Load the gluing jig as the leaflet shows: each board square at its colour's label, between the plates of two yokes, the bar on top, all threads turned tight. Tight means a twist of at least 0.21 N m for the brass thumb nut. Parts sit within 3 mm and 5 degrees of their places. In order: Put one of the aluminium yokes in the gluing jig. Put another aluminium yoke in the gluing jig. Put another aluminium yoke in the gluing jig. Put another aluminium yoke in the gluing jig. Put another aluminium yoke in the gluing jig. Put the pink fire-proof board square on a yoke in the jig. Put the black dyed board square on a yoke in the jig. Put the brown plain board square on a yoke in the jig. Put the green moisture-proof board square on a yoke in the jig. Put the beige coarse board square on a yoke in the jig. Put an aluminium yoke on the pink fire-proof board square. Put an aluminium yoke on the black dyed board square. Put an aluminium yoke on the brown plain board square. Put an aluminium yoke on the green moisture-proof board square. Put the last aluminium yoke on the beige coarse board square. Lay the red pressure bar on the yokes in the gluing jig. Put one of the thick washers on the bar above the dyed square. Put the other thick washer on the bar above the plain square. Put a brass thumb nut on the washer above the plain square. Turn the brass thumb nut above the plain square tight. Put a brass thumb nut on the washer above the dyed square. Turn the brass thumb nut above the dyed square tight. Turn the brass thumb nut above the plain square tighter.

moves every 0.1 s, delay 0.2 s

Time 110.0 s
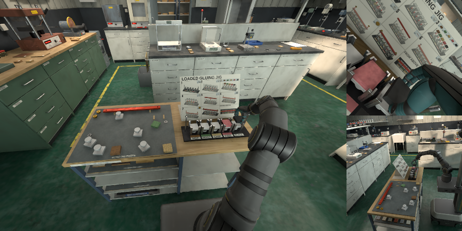C542 R598632390500600500492500600045t513509604i518567605m503567606e562569300

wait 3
R500501501
R499502502500499499500
R499503502
R499503501
R500504500
R500504500
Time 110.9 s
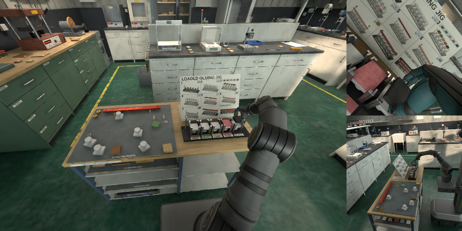C542 R598633390501600500491500600045t513509604i518567605m503567606e562569300

R500504500
R500504500
R500503500
R500502500
R500501500
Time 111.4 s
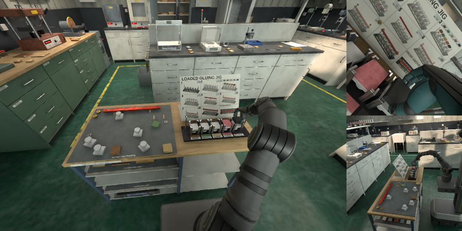C542 R598635390501600500491500600045t513509604i518567605m503567606e562569301

hold
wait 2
R500505500
R500510500
R500513500
R500512500500500499500
